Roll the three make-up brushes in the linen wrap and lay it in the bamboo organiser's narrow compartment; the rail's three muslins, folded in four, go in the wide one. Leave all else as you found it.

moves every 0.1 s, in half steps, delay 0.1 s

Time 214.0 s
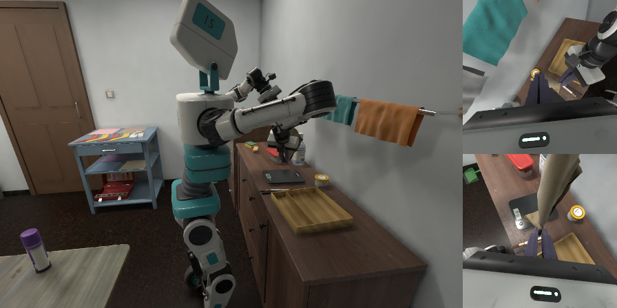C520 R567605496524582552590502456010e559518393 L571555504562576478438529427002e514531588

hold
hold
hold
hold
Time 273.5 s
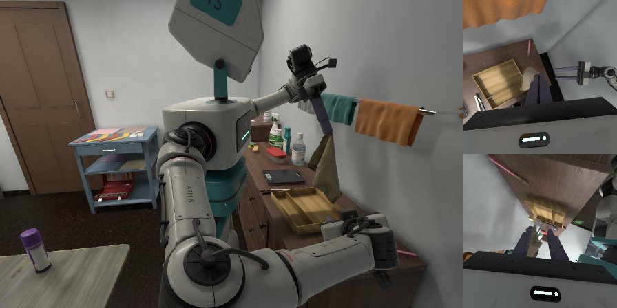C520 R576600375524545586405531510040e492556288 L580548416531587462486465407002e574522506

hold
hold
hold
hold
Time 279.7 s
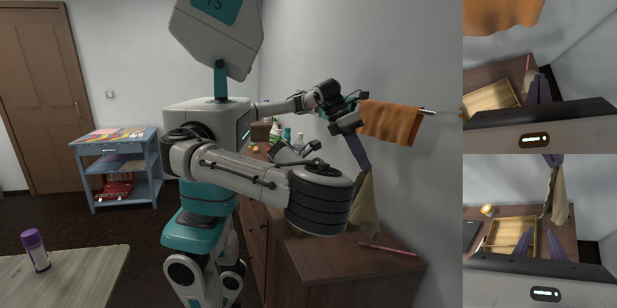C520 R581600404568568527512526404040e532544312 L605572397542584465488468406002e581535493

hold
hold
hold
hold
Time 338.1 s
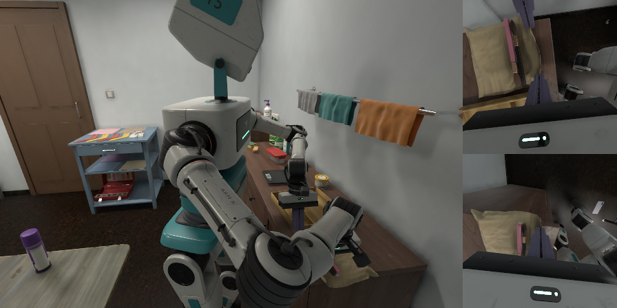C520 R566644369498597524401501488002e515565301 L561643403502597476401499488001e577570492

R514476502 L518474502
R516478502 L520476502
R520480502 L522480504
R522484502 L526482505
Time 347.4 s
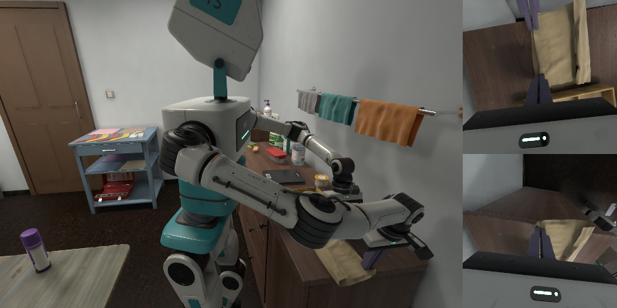C520 R606647375498597524401501487004e539567331 L602647408503597475401500488003e577567494

hold
L500506500
hold
L502504502
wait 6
L500506502
hold
hold
hold
R500508500
L502504502
R498506500
L502506500
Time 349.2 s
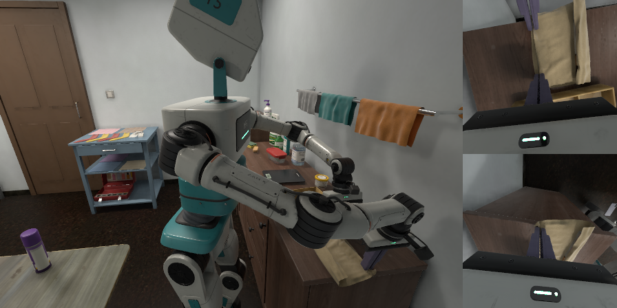C520 R606647375498597524401501487004e539567331 L602647408503597475401500488003e577567494

hold
L500504502
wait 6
R498496498500500502500 L498494502
R494484497 L496482504
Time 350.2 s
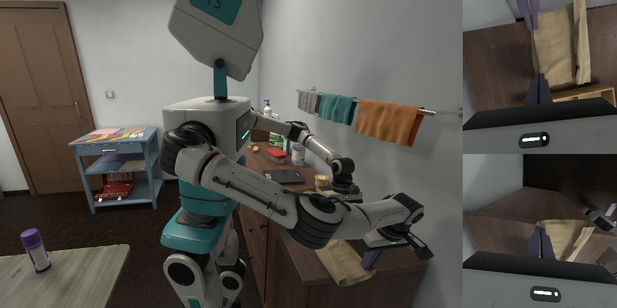C520 R606647375497597524401500487004e539567331 L602646408502597476401499488002e577567495

R492470497500500502500 L492470501502498500500
R489462495 L486462500
R485462494 L482462498
R484464496 L482464498
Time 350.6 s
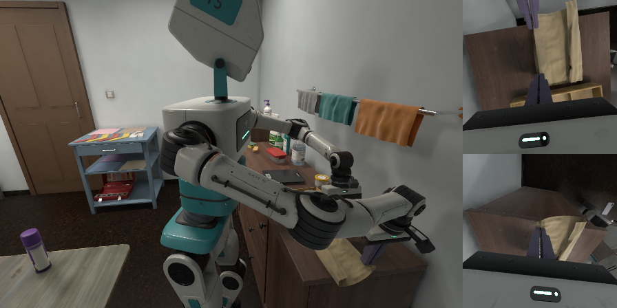C520 R603639374497597524401500487004e538564326 L599639408503597476401500487002e578564496

R482464498 L480466498500500500500
R478466498 L478468498
R474470495 L474470497
R470472495 L470472497
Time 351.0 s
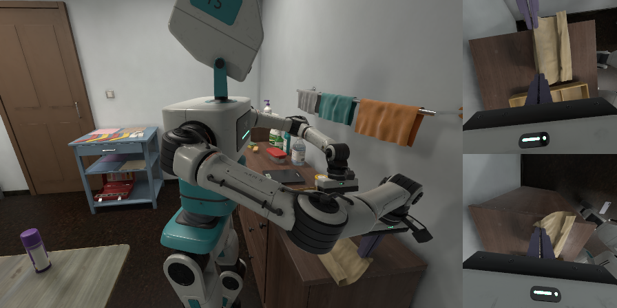C520 R598632374497597524401500487004e536560320 L594631407503597476401500487002e578561497

R468476496 L466478496
R466480496 L464480496
R462484496 L462484496
R462488494 L462488496
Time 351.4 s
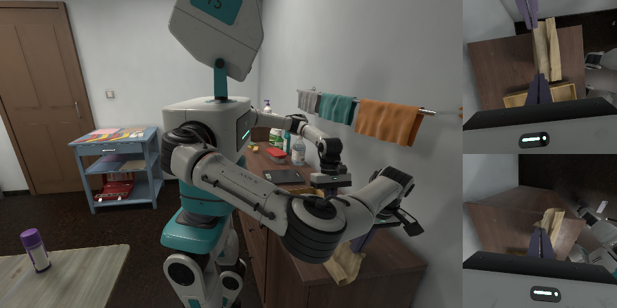C520 R591627373497597524401500487004e531559314 L586627406503597476401500487002e579559497

R462492494 L460492496
R460496496 L460496494
R458502495 L458502493
R460508494 L458508495
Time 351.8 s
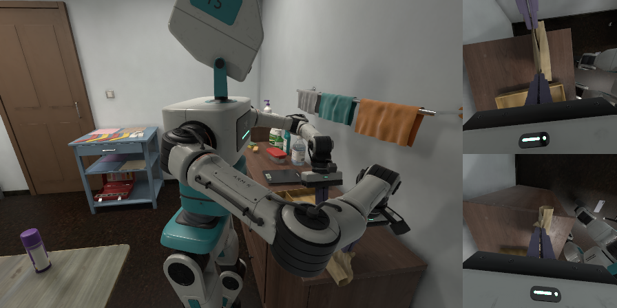C520 R582626372497597524401500488004e526559308 L578626405503597476401500487002e579560496

R462512494 L460514496
R462516496 L464518496
R464520496 L466522496
R470524497 L468526496
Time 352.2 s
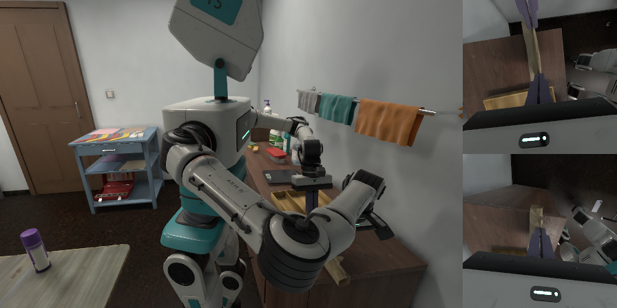C520 R574629371497597524401500487004e521560304 L569629404503597476401500487002e578563495

R474530495 L472530497
R478534496 L478534498
R486536498 L486536498
R494538499 L494538499
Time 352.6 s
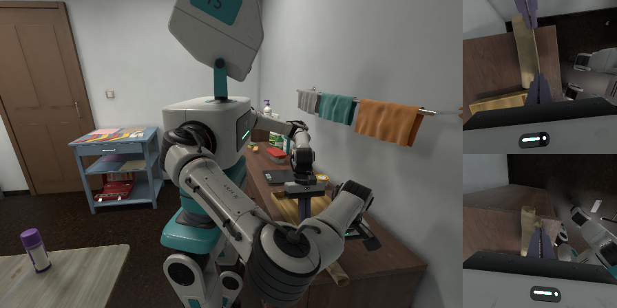C520 R569637370496597524401499487004e517563302 L564637403503597476401500487002e577567493

R502540500 L502540502
R508538501 L508538503e496510500
R508528501 L510528501
R506518499 L510518501
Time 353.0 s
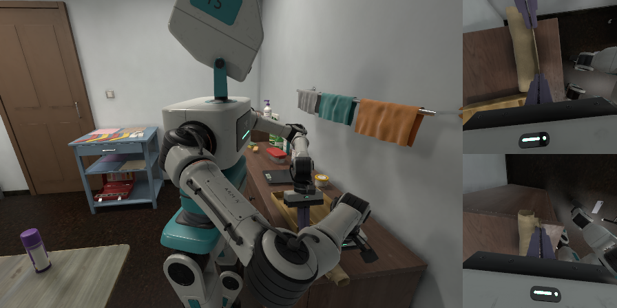C520 R570645370496597524401499487004e518567304 L566645404503597476401500487002e576570493

R504508500
hold
R502500500500500500495 L500500500
hold
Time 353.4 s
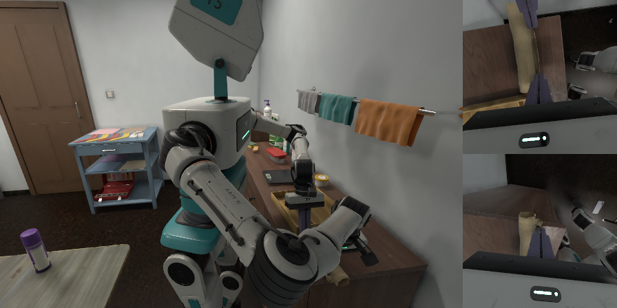C520 R570646370496597524401499487002e518567304 L566646404503597476401500487002e576570493

hold
hold
hold
hold
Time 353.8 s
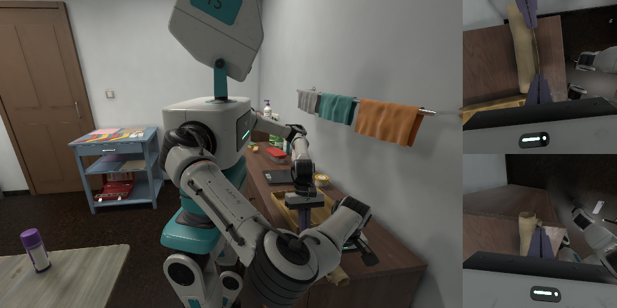C520 R571646370496597524401499487002e518567304 L566646404503597476401500487002e576570493

hold
R496500500500500500511 L496500500500500500511
R492500499 L494502499
R492500499 L494502499
R494500499 L494500499
R490502499 L490500499
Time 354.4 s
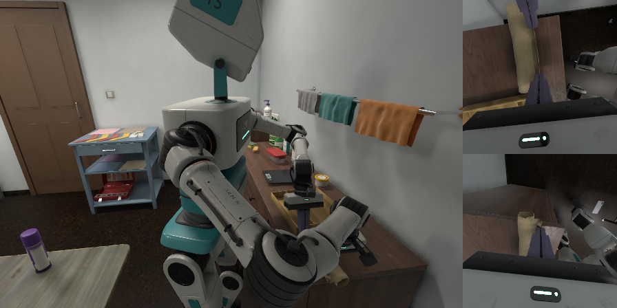C520 R569646370496597524401499487003e517567303 L565646404503597476401500487013e576571493

R482502498 L484500498
R476500495 L476500497
R472498497 L472500495
R472498497 L472498495
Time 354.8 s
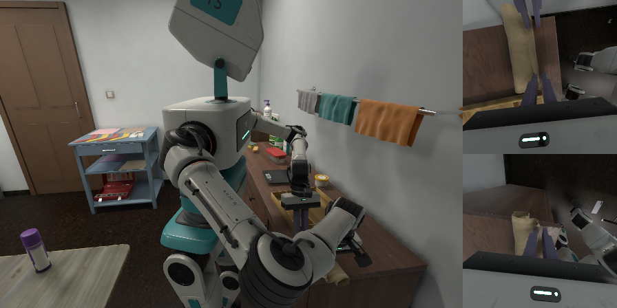C520 R565646369496597524401499487013e514567301 L561646403503597476401500487013e576572492

R474496497 L472492497
R482488498500500500503 L482476500
R492480499500500500506 L492460503500500500503
R498472500 L500448514
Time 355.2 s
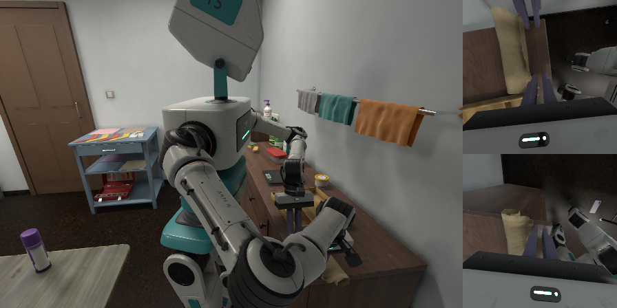C520 R560644369497597524401500487013e511566299 L556642403503597476401500487013e577571491

R500470500500500502512 L507444529502500500504
R502470500496500502500 L515454546
R508470505494500499506 L520466557500502500503
R513474510492500499500 L521476565
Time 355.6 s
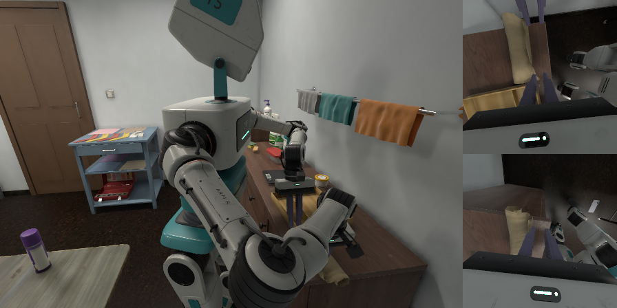C520 R561637369496597522401499488031e513563299 L558631410503597477401500487020e576564501

R519478512492500499505 L519482566
R523484513492500499500 L519486568502500500500e474470572
R525486515492500499505 L518486570
R524492517492500499500 L516488570504498500500
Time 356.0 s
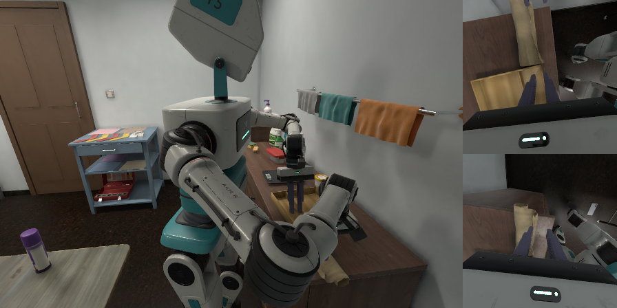C520 R565633372497599516401499488041e520561303 L563627426503597477401500488020e570558518

R524496521492500499500 L514490570504500500503
R522500523492500499500 L514490570504500502500
R520502522492500499505 L514492572504500502500
R519502524492500497500 L512494574504500500500
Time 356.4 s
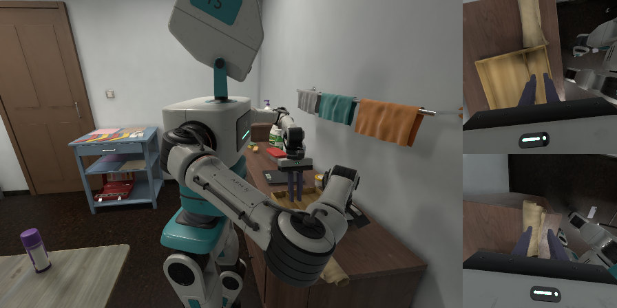C520 R570632376497599510401499488046e528561310 L566625441503598479401500487020e559553533

R517502524492500497500 L510494572504500500500
R515504526492500499500 L510494572504500500500
R515508526492500499503 L510496574504500500500
R515510526494500497500 L508498573504500500500
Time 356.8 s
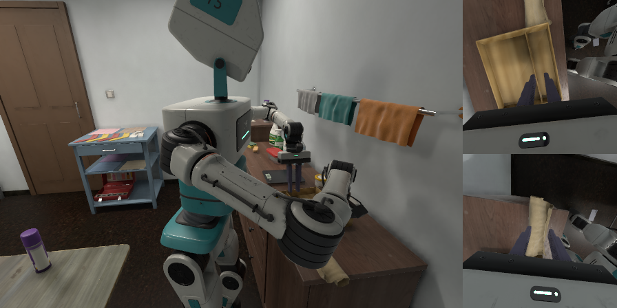C520 R574633382498600504401499488049e534561318 L569623458502598481401500487023e546549544

R511510525494500497500 L508498569504500500503
R508508521496500500500 L506498553
R507506513496500500500 L504500535
R504504504 L502500518
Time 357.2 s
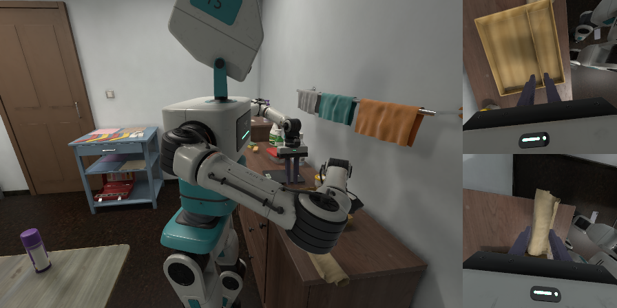C520 R576635387499600500401499488049e537561324 L570623471502598482401500487026e535545550

hold
hold
hold
hold
hold
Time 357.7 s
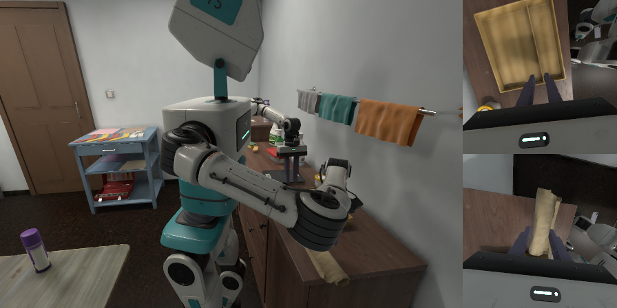C520 R577635387499600499401499488049e538562324 L570623473502598483401500487026e534545550

R500508500
R500516500500500500497
R502522502
R502524500
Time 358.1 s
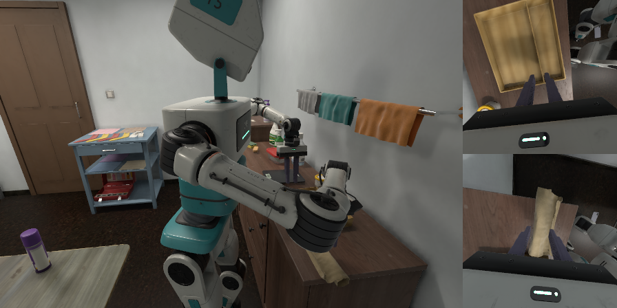C520 R577638387499600499401499488049e537563324 L570623473502598483401500487026e534545550

R500526500
R500528500
R500528500
R500524500
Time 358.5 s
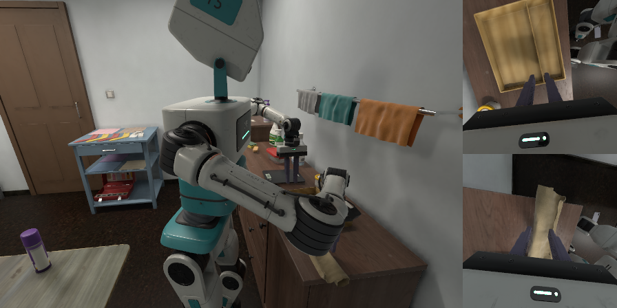C520 R577644387499600499401499488046e537566325 L570623473502598483401500487026e534545550

R500518500
R500512500
R500506500
hold
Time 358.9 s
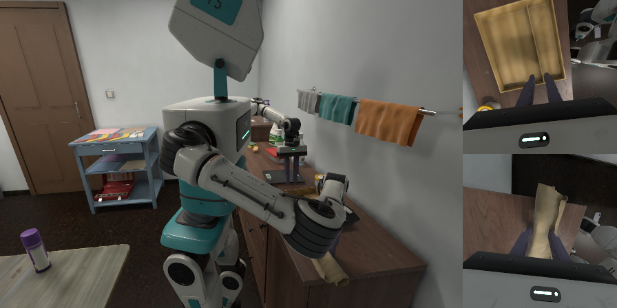C520 R577647387499600499401499488046e537567326 L570623473502598483401500487026e534545550

R500500500500500500497
hold
hold
R500500500500500500497
hold
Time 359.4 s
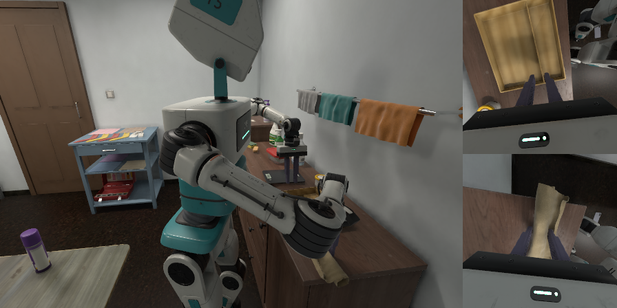C520 R577647387499600499401499488041e537567326 L570623473502598483401500487026e534545550

R500500500500500500497
hold
R500500500500500500497
hold
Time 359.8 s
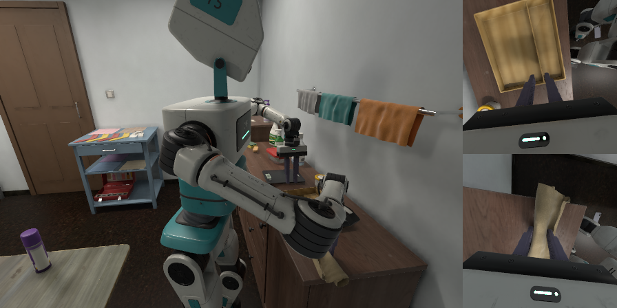C520 R577647387499600499401499488035e537567326 L570623473502598483401500487026e534545550

R500500500500500500497
hold
R500500500500500500497
hold
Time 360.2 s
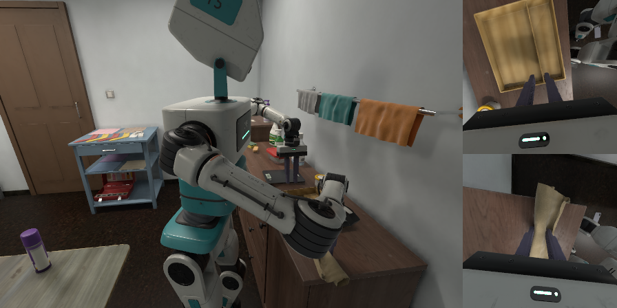C520 R577647387499600499401499488029e537567326 L570623473502598483401500487026e534545550

R500500500500500500497
hold
R500500500500500500497
hold
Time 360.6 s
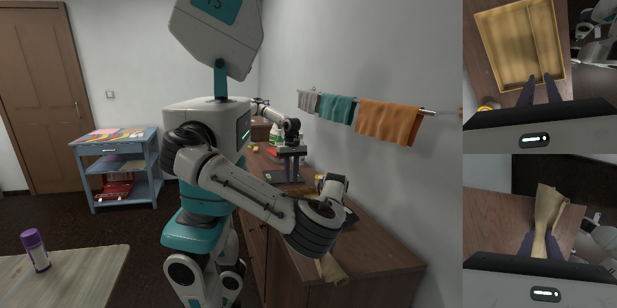C520 R577647387499600499401499488027e537567326 L570623473502598483401500487026e534545550

hold
hold
hold
hold
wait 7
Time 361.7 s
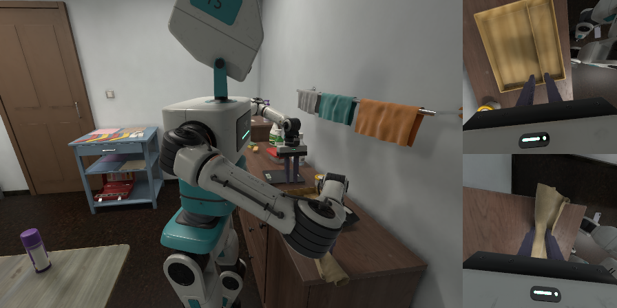C520 R577647387499600499401499488027e537567326 L570623473502598483401500487026e534545550

hold
hold
R502488500
R504476500
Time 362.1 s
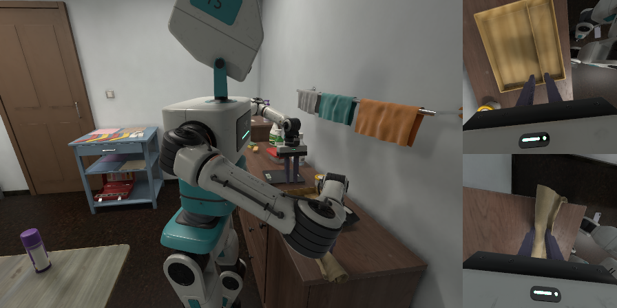C520 R577646387499600499401499488026e537567326 L570623473502598483401500487026e534545550

R510468501500500496500
R516466502503500492500
R522468502503500488500
R526472503502500486500
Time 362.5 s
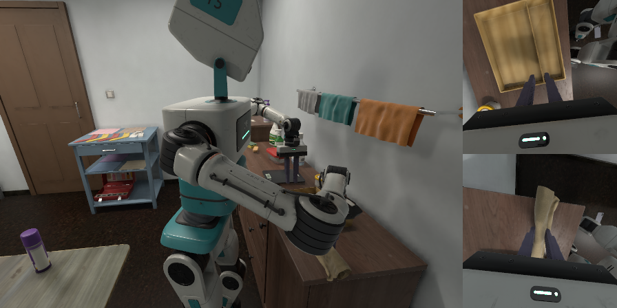C520 R580639388505600501401505488026e537563324 L570623473502598483401500487026e534545550

R528480505502500484500
R532488504502500484500
R530496503502498484500
R528500503502500484500
